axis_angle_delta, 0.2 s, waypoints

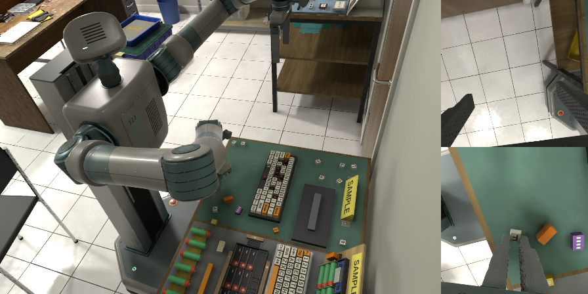R 358 -41 34, -4 -10 -99, 92 -40 0, 14. L 443 506 268, 0 0 -100, 0 -100 0, 128. Base. Camera 768 -665 972, -35 62 -70, 92 38 -13

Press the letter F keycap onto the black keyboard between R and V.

right position: 2.4 1.8 2.8; rotation: 0.00 0.00 1.00 16.0; gripper: 1.1
left position: 0.0 0.0 0.0; rotation: -0.51 0.86 -0.06 0.1
base: 0.0 0.0 0.0
